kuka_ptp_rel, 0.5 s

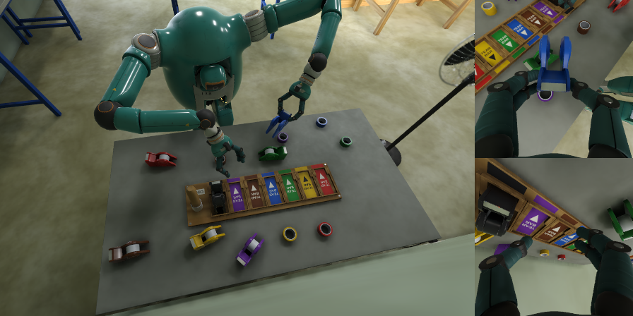R joints 87 55 -73 112 63 -63 -38, 526 -63 110, 46 28 -85, -51 86 1, 68, tips 0 -43 145, 12 42 146, -12 41 147. L joints 120 104 -122 129 -56 30 -130, 402 230 163, 31 -61 -73, -89 -46 0, 38, tips 0 28 145, 12 -28 146, -12 -28 146. Torso joints 472. Base. Camera 897 -226 879, -45 22 -87, 39 92 3

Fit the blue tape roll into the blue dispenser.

R: PTP_REL {A1 -0.03, A2 0.08, A3 0.01, A4 0.05, A5 0.01, A6 0.05, A7 -0.02}
L: PTP_REL {A1 0.05, A2 -0.04, A3 0.00, A4 0.06, A5 -0.15, A6 -0.02, A7 0.20}
L: GRIP(23.4)
SET_base({forward -8.3, left 81.3, turn_left 10.38})
